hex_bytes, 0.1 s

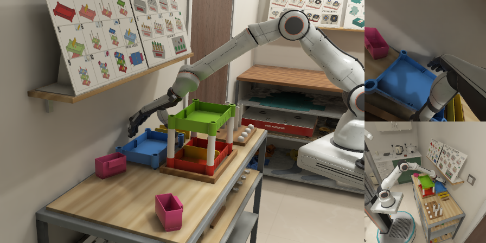R -96 594 1566, 0 100 0, -92 0 38, 136, tips 21 -30 167, 30 163 168, 6 163 169, -18 164 164, -40 160 137. Base. Camera 667, 1 31 95, 100 -3 0

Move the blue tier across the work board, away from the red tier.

80280483D800800800009800800800800800800800800800800800800800800800800800800
